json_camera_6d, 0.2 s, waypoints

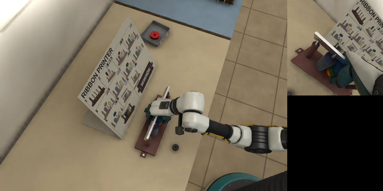R 56 99 996, -4 46 89, -96 -28 10, 42, tips 15 18 124, 20 76 126, 3 75 125, -12 69 121, -27 71 109. Base. Camera 977, 5 -48 -88
{"arm": {"position": [0.056, 0.099, 0.996], "rotation": [-0.291, 0.844, -0.450, -0.956, -0.276, 0.101], "gripper": 0.042, "thumb": [0.015, 0.018, 0.124], "index": [0.020, 0.076, 0.126], "middle": [0.003, 0.075, 0.125], "ring": [-0.012, 0.069, 0.121], "little": [-0.027, 0.071, 0.109]}, "base": [0.000, 0.000, 0.000]}

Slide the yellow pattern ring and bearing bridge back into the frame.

{"arm": {"position": [0.056, 0.100, 0.997], "rotation": [-0.291, 0.844, -0.450, -0.956, -0.275, 0.102], "gripper": 0.027, "thumb": [0.016, 0.046, 0.116], "index": [0.020, 0.059, 0.122], "middle": [0.005, 0.065, 0.123], "ring": [-0.013, 0.069, 0.122], "little": [-0.027, 0.071, 0.109]}, "base": [0.000, 0.000, -0.001]}
